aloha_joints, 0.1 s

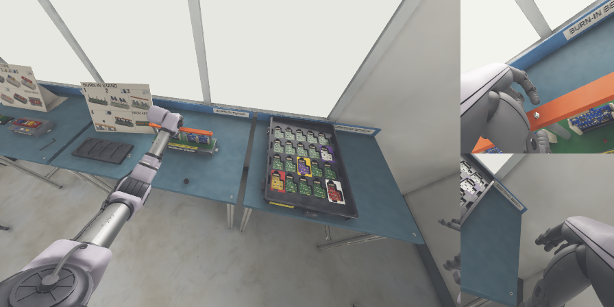R joints 24 34 110 24 -77 0, 593 -448 250, 30 -21 -93, 95 12 28, 96, tips 15 -12 123, 26 105 124, 5 106 125, -16 106 122, -40 102 103. L joints 33 36 69 18 -68 19, 600 614 131, 4 3 -100, -85 -52 -5, 23, tips 15 -19 109, 23 -71 110, 5 -43 69, -11 -40 61, -27 -39 54. Torso joints 489. Base. Camera 222 39 744, 51 32 -80, 53 -85 0
[0.584, 0.634, 1.207, 0.316, -1.189, 0.339, 0.24, 0.015, -0.019, 0.109, 0.023, -0.071, 0.110, 0.005, -0.043, 0.069, -0.011, -0.040, 0.061, -0.027, -0.039, 0.054, 0.412, 0.596, 1.914, 0.424, -1.336, -0.001, 1.00, 0.015, -0.012, 0.123, 0.026, 0.105, 0.124, 0.005, 0.106, 0.125, -0.016, 0.106, 0.122, -0.040, 0.102, 0.103, 0.489, 0.000, 0.000, 0.000]

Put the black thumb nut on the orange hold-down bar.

[0.593, 0.641, 1.221, 0.321, -1.211, 0.339, 0.22, 0.015, -0.022, 0.108, 0.024, -0.071, 0.110, 0.005, -0.044, 0.073, -0.012, -0.040, 0.064, -0.027, -0.038, 0.058, 0.413, 0.595, 1.914, 0.423, -1.337, -0.002, 1.00, 0.015, -0.012, 0.123, 0.026, 0.105, 0.124, 0.005, 0.106, 0.125, -0.016, 0.106, 0.122, -0.040, 0.102, 0.103, 0.490, 0.000, 0.000, 0.000]
